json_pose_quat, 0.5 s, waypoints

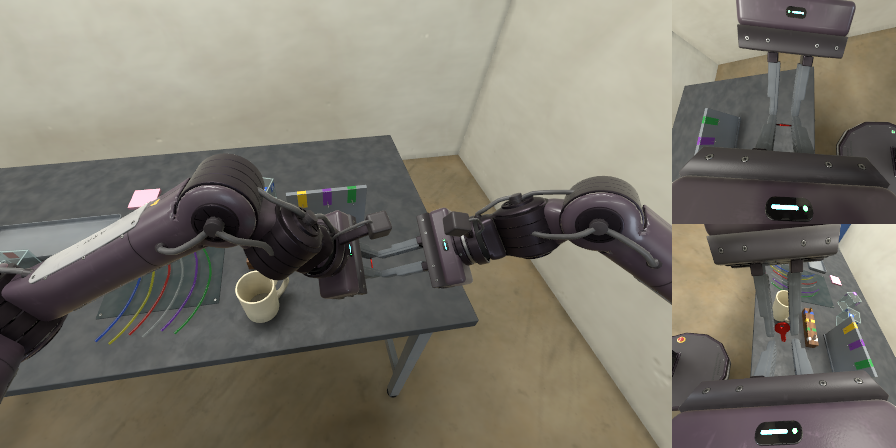R 421 -138 234, 24 76 -60, 92 0 38, 22. L 415 -108 246, 30 -59 -75, -93 0 -37, 21. Base. Camera 133 -13 669, 66 -9 -74, -13 -99 0
{"right": {"position": [0.421, -0.138, 0.234], "rotation": [0.166, -0.570, -0.689, -0.416], "gripper": 0.022}, "left": {"position": [0.415, -0.108, 0.246], "rotation": [0.091, 0.618, -0.701, 0.344], "gripper": 0.021}, "base": [0.000, 0.000, 0.000]}

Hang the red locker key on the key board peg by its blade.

{"right": {"position": [0.425, -0.122, 0.223], "rotation": [0.161, -0.573, -0.688, -0.415]}, "left": {"position": [0.416, -0.107, 0.246], "gripper": 0.018}}
